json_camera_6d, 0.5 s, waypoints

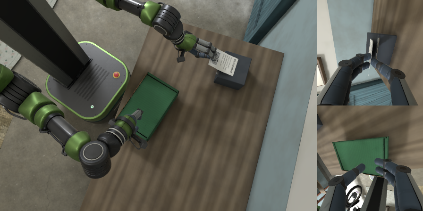R -79 59 786, 20 -9 98, -51 84 18, 21, tips 0 -20 145, 12 18 146, -12 19 147. L 203 -191 874, 89 37 26, -31 8 95, 0, tips 0 8 145, 12 -5 147, -12 -6 146. Base. Camera 929, -1 -21 -98
{"right": {"position": [-0.079, 0.059, 0.786], "rotation": [0.835, 0.536, -0.124, -0.511, 0.840, 0.183], "gripper": 0.021, "thumb": [0.000, -0.020, 0.145], "index": [0.012, 0.018, 0.146], "middle": [-0.012, 0.019, 0.147]}, "left": {"position": [0.203, -0.191, 0.874], "rotation": [-0.326, 0.926, -0.190, -0.313, 0.084, 0.946], "gripper": 0.000, "thumb": [0.000, 0.008, 0.145], "index": [0.012, -0.005, 0.147], "middle": [-0.012, -0.006, 0.146]}, "base": [0.000, 0.000, 0.000]}

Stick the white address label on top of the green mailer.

{"right": {"position": [-0.079, 0.059, 0.786], "rotation": [0.833, 0.539, -0.126, -0.514, 0.838, 0.185], "gripper": 0.022, "thumb": [0.000, -0.019, 0.146], "index": [0.012, 0.018, 0.146], "middle": [-0.012, 0.019, 0.147]}, "left": {"position": [0.192, -0.205, 0.825], "rotation": [-0.326, 0.926, -0.190, -0.311, 0.085, 0.947], "gripper": 0.000, "thumb": [0.000, 0.002, 0.143], "index": [0.012, 0.001, 0.144], "middle": [-0.012, -0.002, 0.144]}, "base": [0.000, 0.000, 0.000]}
